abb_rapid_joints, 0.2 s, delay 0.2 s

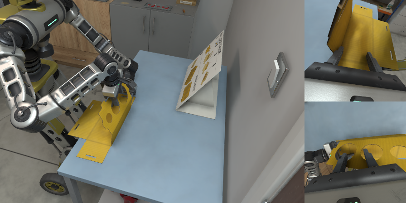R joints 50 47 -40 109 -100 97 52, 435 -180 941, 7 34 -94, -5 -94 -34, 50. L joints 35 13 -51 83 77 -63 124, 416 -98 817, -8 -80 -59, -99 10 0, 69. Torso joints 396. Base. Camera 637 -871 1537, -7 76 -65, 99 14 6
T_ROB_R: MoveAbsJ [50.2,46.6,-40.4,109.0,-100.1,96.8,52.4], vmax, fine, tool0;
T_ROB_R: g_MoveTo 50.1;
T_ROB_L: MoveAbsJ [35.4,12.6,-50.9,83.3,77.3,-63.3,123.6], vmax, fine, tool0;
T_ROB_L: g_MoveTo 69.4;
Set_torso [395.8];
Set_base [0.0,0.0,0.0];

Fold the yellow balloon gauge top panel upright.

T_ROB_R: MoveAbsJ [40.8,49.6,-42.3,116.6,-105.0,89.9,56.3], vmax, fine, tool0;
T_ROB_R: g_MoveTo 50.0;
T_ROB_L: MoveAbsJ [35.3,12.3,-51.8,81.9,76.0,-63.3,123.3], vmax, fine, tool0;
T_ROB_L: g_MoveTo 70.0;
Set_torso [394.9];
Set_base [-0.1,0.0,0.0];
